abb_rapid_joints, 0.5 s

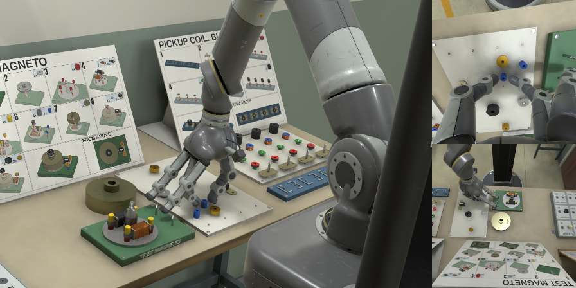R joints 13 40 -8 108 2 38 -118, 551 -165 28, 0 2 -100, 18 98 2, 20, tips 0 -23 176, 30 120 161, 0 21 178, -30 121 160. Torso joints 788. Camera -412 871 778, 62 -68 -40, -70 -71 11
MoveAbsJ [12.9,40.0,-7.8,108.4,1.9,37.9,-118.3], vmax, fine, tool0;
g_MoveTo 20.5;
Set_thumb [0.0,-23.3,176.1];
Set_index [30.3,120.0,161.2];
Set_middle [0.0,20.5,178.1];
Set_ring [-30.3,121.3,160.1];
Set_torso [788.4];

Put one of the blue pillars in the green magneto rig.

MoveAbsJ [13.1,40.4,-7.6,108.5,2.2,37.2,-118.3], vmax, fine, tool0;
g_MoveTo 9.7;
Set_thumb [0.0,-17.3,176.1];
Set_index [30.3,124.4,156.4];
Set_middle [0.0,15.3,178.2];
Set_ring [-30.3,124.3,157.1];
